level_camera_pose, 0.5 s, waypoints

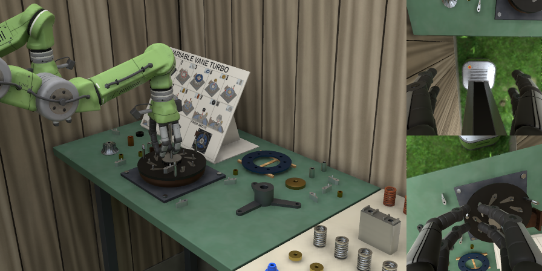R -122 646 1406, 1 100 1, -47 0 88, 12, tips 18 -14 147, 18 14 147, -18 14 147, -18 -14 147. L -442 550 1465, 0 100 0, 62 0 -78, 126, tips 18 74 147, 18 -74 147, -18 -74 147, -18 74 147. Base. Camera 773, -1 40 92, 100 3 0
R470661602501600501453500588012t500500500i500500500m500500500r500500500 L390638616500600500562500422126t500500500i500500500m500500500r500500500 B500500500

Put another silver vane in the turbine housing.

R470661600500600500459500591012
